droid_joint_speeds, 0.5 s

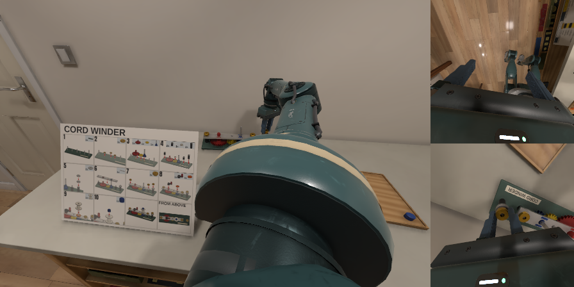R joints 43 98 -72 30 -61 81 144, 130 -822 95, 1 0 -100, 54 84 1, 26. L joints -2 124 33 118 -46 96 -139, 306 295 338, 0 0 -100, 0 -100 0, 110. Torso joints 344. Base. Head -66 34. Camera 65 -80 490, 34 -75 -56, -91 -41 0

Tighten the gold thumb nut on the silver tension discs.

[-0.05, 0.02, -0.02, 0.02, 0.07, -0.03, 0.64, 0.63, 0.00, 0.00, 0.00, 0.00, 0.00, 0.00, 0.00, 0.00, 0.000, 0.000, 0.000, 0.000, 0.00, 0.00]
